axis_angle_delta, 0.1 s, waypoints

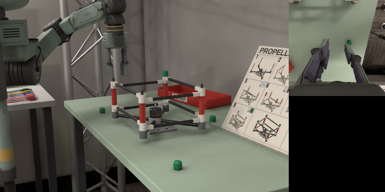R 558 -102 166, 2 -1 -100, -97 22 -2, 36. Base. Camera -239 -1395 389, 57 80 -21, 81 -58 -3

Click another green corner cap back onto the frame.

position: -3.0 3.8 -1.5; rotation: 0.00 0.95 -0.31 0.7
base: 0.1 0.0 0.0
